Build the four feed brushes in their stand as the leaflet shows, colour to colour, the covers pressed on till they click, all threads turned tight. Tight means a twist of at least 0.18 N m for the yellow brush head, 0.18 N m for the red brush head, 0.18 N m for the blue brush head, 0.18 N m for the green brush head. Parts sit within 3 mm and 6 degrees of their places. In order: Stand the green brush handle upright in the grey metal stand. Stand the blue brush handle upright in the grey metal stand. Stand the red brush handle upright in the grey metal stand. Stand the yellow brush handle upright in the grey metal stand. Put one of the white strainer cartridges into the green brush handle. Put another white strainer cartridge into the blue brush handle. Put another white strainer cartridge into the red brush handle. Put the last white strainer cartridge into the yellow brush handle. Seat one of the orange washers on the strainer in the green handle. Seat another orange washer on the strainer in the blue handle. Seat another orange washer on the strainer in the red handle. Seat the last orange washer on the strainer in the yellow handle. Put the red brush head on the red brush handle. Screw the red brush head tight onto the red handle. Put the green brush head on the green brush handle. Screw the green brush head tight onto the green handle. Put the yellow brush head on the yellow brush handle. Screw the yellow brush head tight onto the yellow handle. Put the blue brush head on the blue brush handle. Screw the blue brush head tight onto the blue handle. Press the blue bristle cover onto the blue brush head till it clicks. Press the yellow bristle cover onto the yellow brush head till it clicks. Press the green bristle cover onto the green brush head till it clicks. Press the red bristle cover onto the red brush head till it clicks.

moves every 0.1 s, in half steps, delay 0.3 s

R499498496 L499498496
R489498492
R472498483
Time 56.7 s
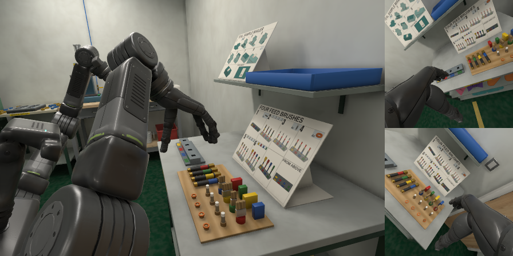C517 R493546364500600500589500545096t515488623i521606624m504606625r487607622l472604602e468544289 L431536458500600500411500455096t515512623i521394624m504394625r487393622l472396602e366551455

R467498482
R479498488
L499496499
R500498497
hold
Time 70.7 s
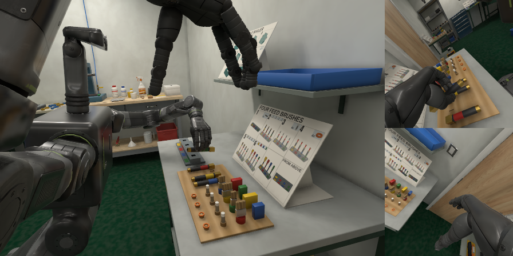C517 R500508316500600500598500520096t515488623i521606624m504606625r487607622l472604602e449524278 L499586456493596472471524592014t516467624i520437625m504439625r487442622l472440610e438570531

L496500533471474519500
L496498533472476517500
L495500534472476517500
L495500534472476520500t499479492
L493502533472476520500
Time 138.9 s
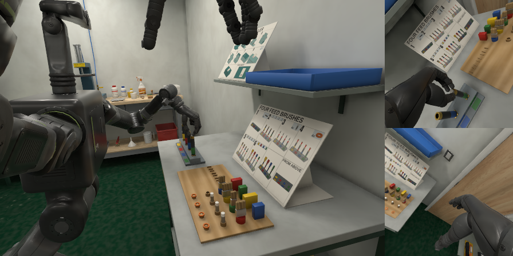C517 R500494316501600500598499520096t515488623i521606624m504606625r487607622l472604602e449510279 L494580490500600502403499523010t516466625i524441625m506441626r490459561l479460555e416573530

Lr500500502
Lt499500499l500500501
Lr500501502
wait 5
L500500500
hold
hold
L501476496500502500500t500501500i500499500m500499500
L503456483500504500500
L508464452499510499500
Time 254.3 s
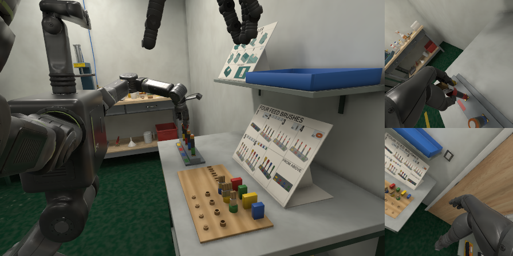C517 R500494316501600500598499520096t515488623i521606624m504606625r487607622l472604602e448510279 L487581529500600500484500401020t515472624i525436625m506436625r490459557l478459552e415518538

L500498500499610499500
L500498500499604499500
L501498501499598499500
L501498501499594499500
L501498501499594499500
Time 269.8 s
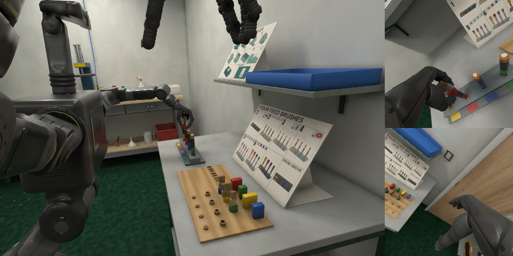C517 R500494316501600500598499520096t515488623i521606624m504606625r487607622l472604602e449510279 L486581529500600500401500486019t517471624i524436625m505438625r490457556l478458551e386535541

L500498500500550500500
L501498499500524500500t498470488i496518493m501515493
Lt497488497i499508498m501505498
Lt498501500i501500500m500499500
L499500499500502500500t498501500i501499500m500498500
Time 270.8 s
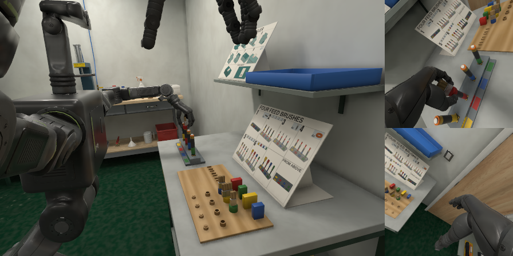C517 R500494316501600500598499520096t515488623i521606624m504606625r487607622l472604602e449510279 L486581529500600500407500538023t521472624i525433626m504436625r490457556l478458551e388534541

Lt497501501m502499500r500502506l500501504
Lr500500504l500500503
Lr500500504l500500503
Lr500500502
Lt499500500r500500502l501500502
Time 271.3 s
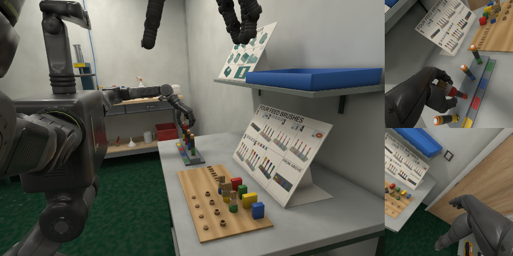C517 R500494316501600500598499520096t515488623i521606624m504606625r487607622l472604602e449510279 L486581529500600500408500538033t516477624i524429625m506429625r490460562l478460556e388534541

Lr500500502
Ll501500501
hold
hold
L501500499
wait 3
L501474501
L501446501
L501426499
L501424496t500497500i500503500m500502500
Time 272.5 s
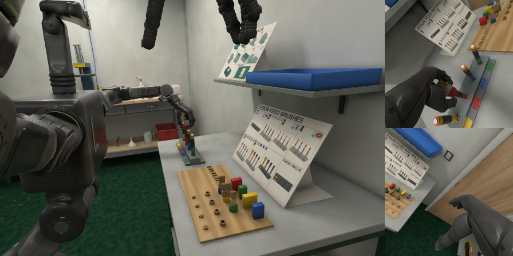C517 R500494316501600500598499520096t515488623i521606624m504606625r487607622l472604602e449510279 L486582529500600500408500538032t515477624i524429625m506430625r490460566l479461559e388534541

L504428484500504500500t500495500i500505500m500504500
L511440466500508500500t500495500i500505500
L519470435500514500500t500498500i499501500m501500500
L526498408500518500500t500494498i499503499m500502499r500500499l500500499
L528518391499522501500t500499500i500501500m501500500r500501500l500500501
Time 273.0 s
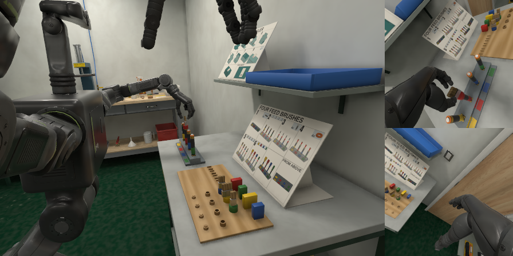C517 R500494316501600500598499520096t515488623i521606624m504606625r487607622l472604602e449510279 L487566528500600500408500539027t515474624i524432625m506432625r490460566l479461559e390532541

L530522387499522501500t500495499i500503500m500502500r500500499l500500499e554472494
L531522385500522500500t501491498i500505499m500504499r500500497l500500497
L528522388500522500500t500502501i500499500m500501501r500499500l500500501
L528524388500522500500r500500501l500500502
L528524388499522499500r500500502l500500502
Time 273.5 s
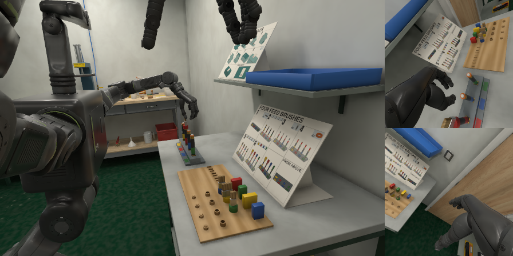C517 R500494316501600500598499520096t515488623i521606624m504606625r487607622l472604602e449510279 L493565507500600500415500552019t515469624i524436625m507434625r490460566l479461559e400527541

L530522387499522499500e585478474
L530522389499522499500t500501500e583476469
L530522389500522500500e586478464
L530524389500522500500e589486458
L530522389499522499500e591492449
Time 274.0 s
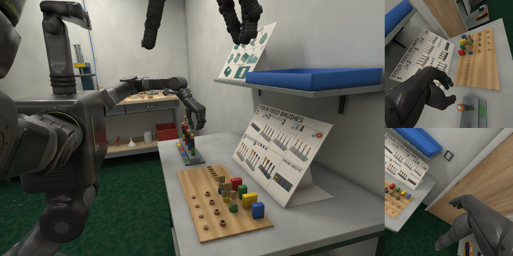C517 R500494316501600500598499520096t515488623i521606624m504606625r487607622l472604602e449510279 L500571479500600500426500567021t515471625i524435625m507435626r490460566l478461560e418521537

L528522388499522499500e590498445
L527524389499522499500e588504438
L528522391499522499500e586502433
L528524391499524499500
L528522391499524499500
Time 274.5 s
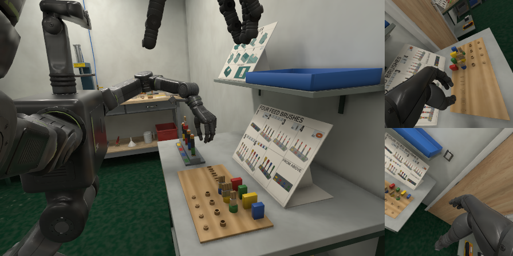C517 R500494316501600500598499520096t515488623i521606624m504606625r487607622l472604602e449510279 L508577452499600500440499580021t515471625i524435625m507435626r490460566l478461560e440518526

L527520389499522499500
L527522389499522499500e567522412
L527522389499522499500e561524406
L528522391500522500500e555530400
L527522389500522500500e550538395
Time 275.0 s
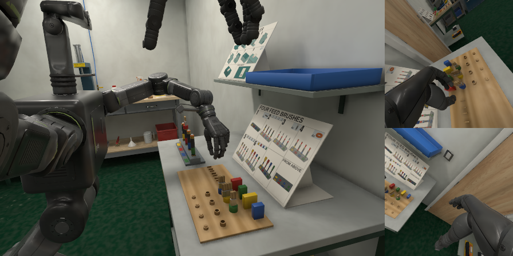C517 R500494316501600500598499520096t515488623i521606624m504606625r487607622l472604602e449510279 L516583425499600500456500590021t515471625i524435625m507435626r490460566l478461560e460521508

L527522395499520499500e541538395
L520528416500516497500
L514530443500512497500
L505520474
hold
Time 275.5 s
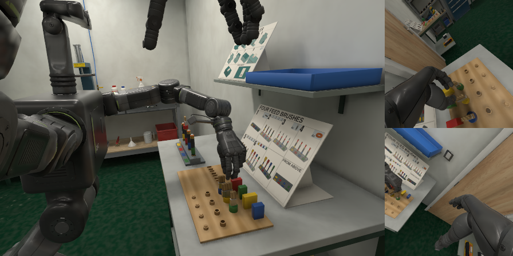C517 R500494316501600500598499520096t515488623i521606624m504606625r487607622l472604602e449510279 L523589398499600500474500597021t515471625i524435625m507435626r490460566l478461560e474529483

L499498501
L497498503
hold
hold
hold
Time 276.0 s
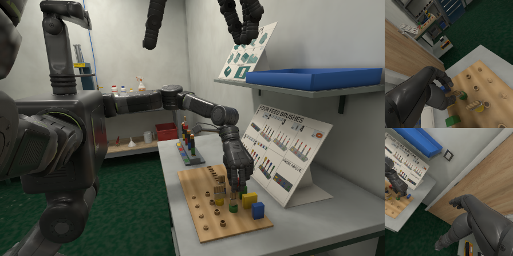C517 R500494316501600500598499520096t515488623i521606624m504606625r487607622l472604602e449510279 L526593390500600500479500598021t515471625i524435625m507435626r490460566l478461560e476533475

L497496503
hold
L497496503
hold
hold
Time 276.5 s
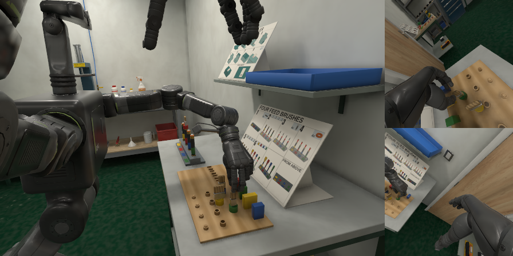C517 R500494316501600500598499520096t515488623i521606624m504606625r487607622l472604602e449510279 L525593390500600500479500598021t515471625i524435625m507435626r490460566l478461560e476533475

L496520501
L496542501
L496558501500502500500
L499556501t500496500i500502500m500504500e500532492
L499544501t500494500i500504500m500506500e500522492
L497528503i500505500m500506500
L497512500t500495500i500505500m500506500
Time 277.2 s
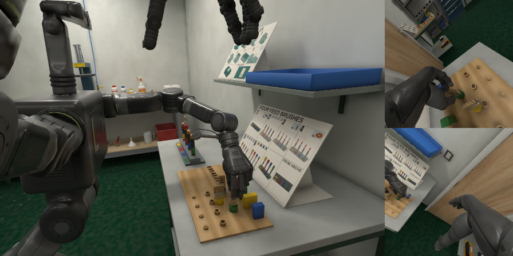C517 R500494316501600500598499520096t515488623i521606624m504606625r487607622l472604602e449510279 L525600390500600500479500598021t515471625i524435625m507435626r490460566l478461560e476538475

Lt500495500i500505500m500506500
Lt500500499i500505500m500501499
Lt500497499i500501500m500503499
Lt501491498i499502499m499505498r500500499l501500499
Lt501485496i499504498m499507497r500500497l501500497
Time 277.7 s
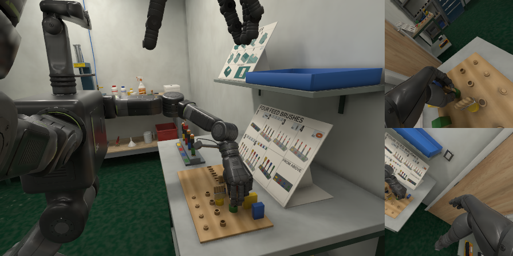C517 R500494316501600500598499520096t515488623i521606624m504606625r487607622l472604602e449510279 L525607390500600500480500598008t515465625i524441626m507443626r490460566l478461560e476541474

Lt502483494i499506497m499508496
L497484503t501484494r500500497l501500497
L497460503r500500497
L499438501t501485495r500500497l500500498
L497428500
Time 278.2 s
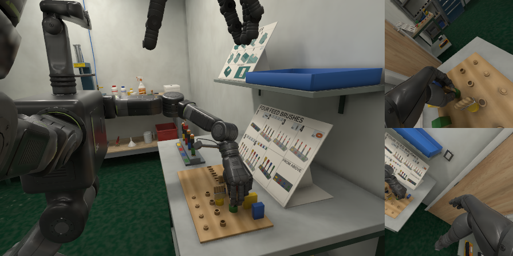C517 R500494316501600500598499520096t515488623i521606624m504606625r487607622l472604602e449510279 L525607390500600500480500598006t515464625i524442625m506443626r490460563l479461557e476541474

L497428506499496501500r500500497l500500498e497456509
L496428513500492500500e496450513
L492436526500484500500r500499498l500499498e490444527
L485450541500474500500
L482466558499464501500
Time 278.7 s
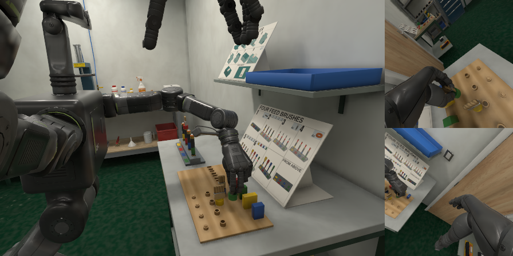C517 R500494316501600500598499520096t515488623i521606624m504606625r487607622l472604602e449510279 L525594390500600500479500598006t515464624i524442625m506443626r491460560l479461554e476534476

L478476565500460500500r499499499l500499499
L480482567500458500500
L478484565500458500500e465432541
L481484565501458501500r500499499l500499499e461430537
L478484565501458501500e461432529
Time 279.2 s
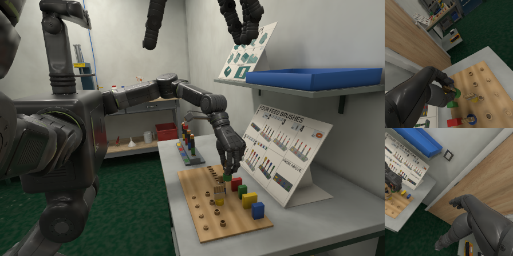C517 R500494316501600500598499520096t515488623i521606624m504606625r487607622l472604602e449510279 L522583401500600500457500590006t515464624i524442625m506443626r490459557l478459552e471520488

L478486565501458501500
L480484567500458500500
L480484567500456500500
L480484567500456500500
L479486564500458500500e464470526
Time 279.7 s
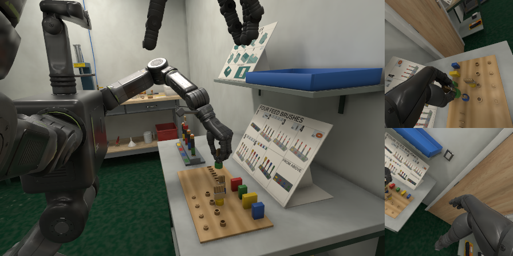C517 R500494316501600500598499520096t515488623i521606624m504606625r487607622l472604602e449510279 L517580416500600500428500570006t515464624i524442625m506443626r490458556l478458551e462504497

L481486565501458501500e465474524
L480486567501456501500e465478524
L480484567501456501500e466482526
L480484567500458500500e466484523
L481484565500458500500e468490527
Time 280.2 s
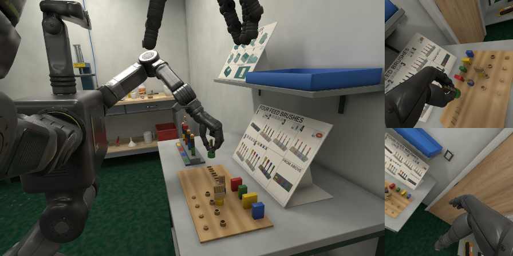C517 R500494316501600500598499520096t515488623i521606624m504606625r487607622l472604602e449510279 L512577432500600500408500540006t515464624i524442625m506443626r490458556l478458551e452496504

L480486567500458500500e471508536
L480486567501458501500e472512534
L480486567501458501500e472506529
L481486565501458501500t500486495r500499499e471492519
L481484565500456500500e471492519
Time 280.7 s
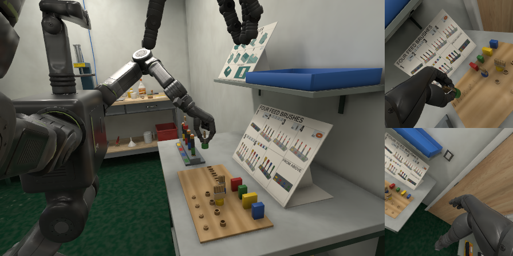C517 R500494316501600500598499520096t515488623i521606624m504606625r487607622l472604602e449510279 L507573448500600500400500505006t515464624i524442625m506443626r490458556l478458551e444494512

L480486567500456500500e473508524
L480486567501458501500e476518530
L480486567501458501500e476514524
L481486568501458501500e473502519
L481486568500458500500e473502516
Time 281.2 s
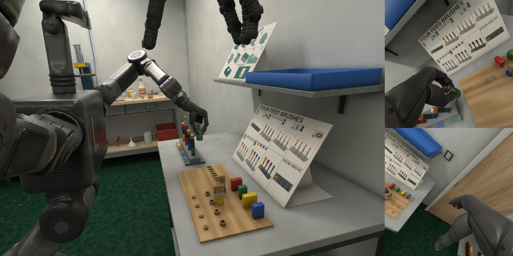C517 R500494316501600500598499520096t515488623i521606624m504606625r487607622l472604602e449510279 L503570464500600500405500468006t515464624i524442625m506443626r490457555l478458551e436495518

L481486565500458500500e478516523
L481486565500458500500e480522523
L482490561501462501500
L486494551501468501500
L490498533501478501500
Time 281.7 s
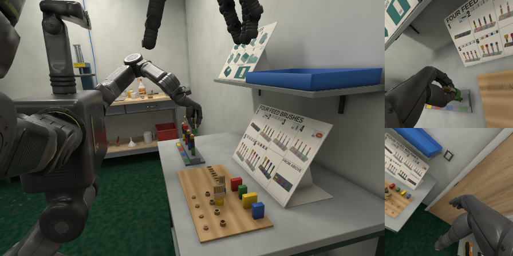C517 R500494316501600500598499520096t515488623i521606624m504606625r487607622l472604602e449510279 L498567480500600500422500437006t515464624i524442625m506443626r490457555l478458551e430498524

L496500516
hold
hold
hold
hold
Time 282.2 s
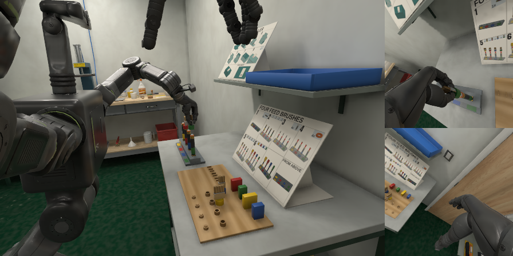C517 R500494316501600500598499520096t515488623i521606624m504606625r487607622l472604602e449510279 L495566490499600500439499421006t515464624i524442625m506443626r490457555l478458551e427500527

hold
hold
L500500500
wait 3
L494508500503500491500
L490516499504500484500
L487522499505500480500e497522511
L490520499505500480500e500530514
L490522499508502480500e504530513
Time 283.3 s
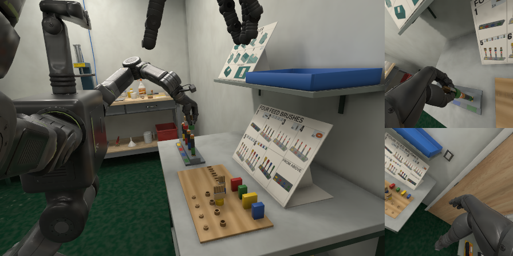C517 R500494316501600500598499520096t515488623i521606624m504606625r487607622l472604602e449510279 L495566490500600501438501421006t515464624i524442625m506443626r490457555l478458551e427500527

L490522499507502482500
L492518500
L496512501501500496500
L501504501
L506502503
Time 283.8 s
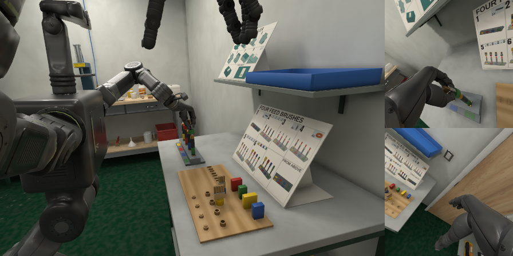C517 R500494316501600500598499520096t515488623i521606624m504606625r487607622l472604602e449510279 L493572490517598507439516422006t515464624i524442625m506443626r490457555l478458551e427506530

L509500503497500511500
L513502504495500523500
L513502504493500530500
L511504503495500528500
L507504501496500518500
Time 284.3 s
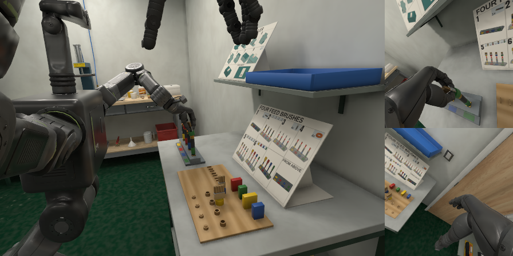C517 R500494316501600500598499520096t515488623i521606624m504606625r487607622l472604602e449510279 L493574490517598507439516422006t515464624i524442625m506443626r490457555l478458551e428507530

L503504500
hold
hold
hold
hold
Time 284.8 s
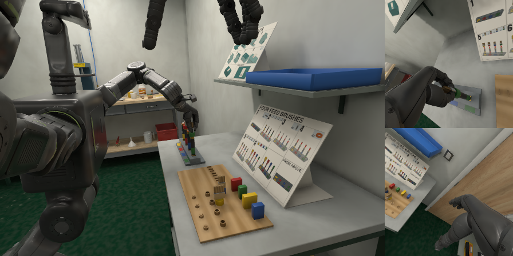C517 R500494316501600500598499520096t515488623i521606624m504606625r487607622l472604602e449510279 L495575490499600503438501422006t515464624i524442625m506443626r490457555l478458551e431506528

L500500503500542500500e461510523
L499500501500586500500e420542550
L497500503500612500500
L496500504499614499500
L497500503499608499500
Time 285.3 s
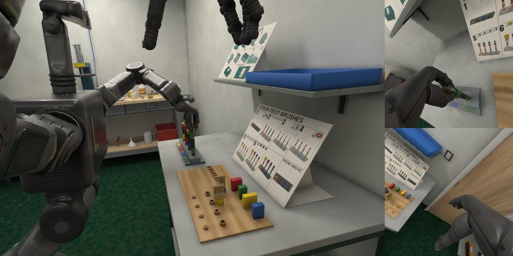C517 R500494316501600500598499520096t515488623i521606624m504606625r487607622l472604602e449510279 L495575490499600503426501433006t515464624i524442625m506444626r490457555l478458551e429507529

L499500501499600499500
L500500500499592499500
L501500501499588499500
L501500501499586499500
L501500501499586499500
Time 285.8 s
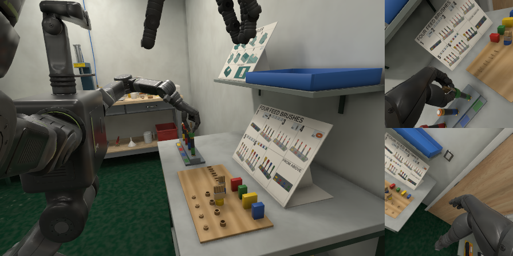C517 R500494316501600500598499520096t515488623i521606624m504606625r487607622l472604602e449510279 L495575490501600503401501516006t515464624i524442625m506444626r490457555l478458551e408520539

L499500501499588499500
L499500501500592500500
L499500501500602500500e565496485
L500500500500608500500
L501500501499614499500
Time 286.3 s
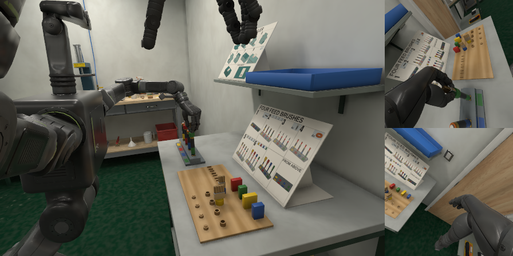C517 R500494316501600500598499520096t515488623i521606624m504606625r487607622l472604602e449510279 L495575490503600500437502578006t515464624i524442625m506444626r490457555l478458551e408524540

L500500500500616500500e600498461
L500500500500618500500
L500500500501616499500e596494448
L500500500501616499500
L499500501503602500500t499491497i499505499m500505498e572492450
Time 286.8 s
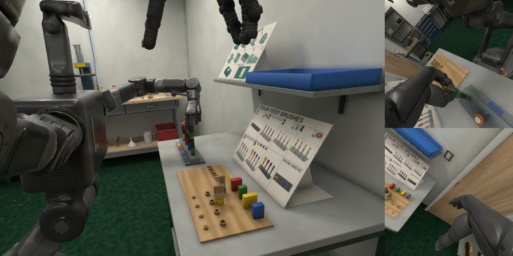C517 R500494316501600500598499520096t515488623i521606624m504606625r487607622l472604602e449510279 L495575490503600497523502597006t515464624i524442625m506444626r490457555l478458551e427524535

L499498501501564501500t500498500i500501500m500501500
Lt500501500i500499500m500499500
Lt500501500i500498500m500498500
Lt500501499
Lt500502500i500498500m500497500
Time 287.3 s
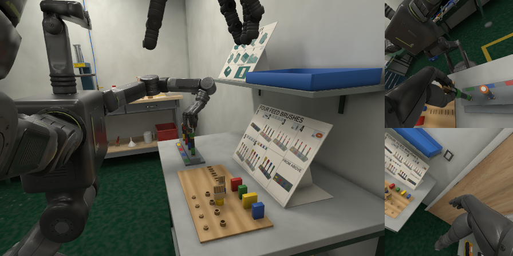C517 R500494316501600500598499520096t515488623i521606624m504606625r487607622l472604602e449510279 L495575490500600495584502554008t516465625i524441625m506443626r490457555l478458551e445523524

Lt500506500i500493500m500492500r500501502l500501501
Lt500511500i500489500m500488499r500502506l501503503
Li500492500r500501504l500501504
L499500501r500503504l500501503
Lr500501505l501501505
